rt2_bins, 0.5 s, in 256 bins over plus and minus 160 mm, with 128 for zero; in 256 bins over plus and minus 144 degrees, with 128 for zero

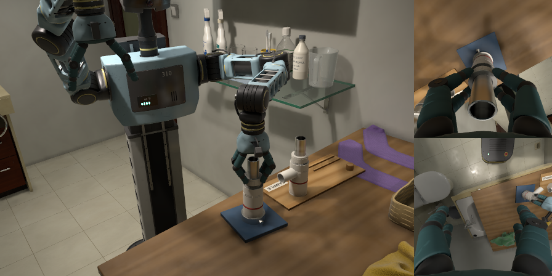R 505 -201 466, 0 0 -100, 0 100 0, 112, tips 19 -66 131, 19 66 131, -19 66 131, -19 -66 131. L 560 137 156, 0 0 -100, -32 -95 0, 29, tips 19 22 130, 19 -23 131, -19 -23 130, -19 23 130. Base. Camera 1313 -256 680, -85 30 -43, 36 93 -6

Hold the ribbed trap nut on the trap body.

0 128 128 128 128 128 128 0 128 128 128 128 128 128 128 128 128 128 128 128 129 128 128 128 128 72 222 129 135 131 128 117 134 128 117 134 128 140 134 128 128 128
